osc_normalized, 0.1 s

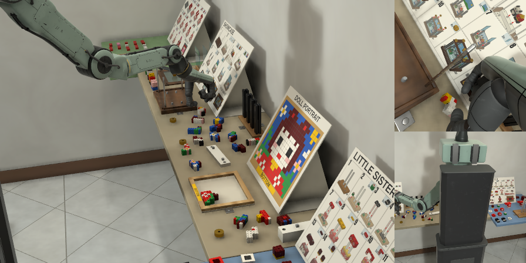R 661 436 39, 8 -10 -99, 87 49 2, 21, tips 23 29 129, 23 84 130, 8 53 89, -13 48 79. Base. Camera 364 -1698 940, 12 90 -43, 99 -15 -5

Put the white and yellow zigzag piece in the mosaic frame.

[0.001, -0.003, -0.036, 0.000, 0.000, 0.000, 0.65, 0.000, 0.000, 0.000, 0.000, 0.000, 0.000, 0.000, 0.000, 0.000, 0.000, 0.000, 0.000, 0.000, 0.000, 0.000]
